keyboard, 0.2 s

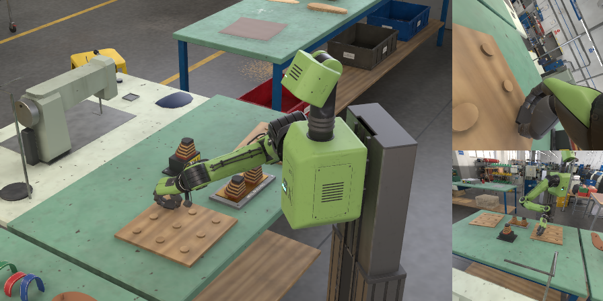R -198 1252 1851, 2 90 44, -94 -13 30, 31, tips 14 22 124, 24 68 125, 6 68 125, -10 41 62. Base. Camera 1283, 0 49 87, 100 1 0

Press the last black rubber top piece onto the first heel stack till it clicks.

> x15 index 1 0 1 ring 0 0 -2
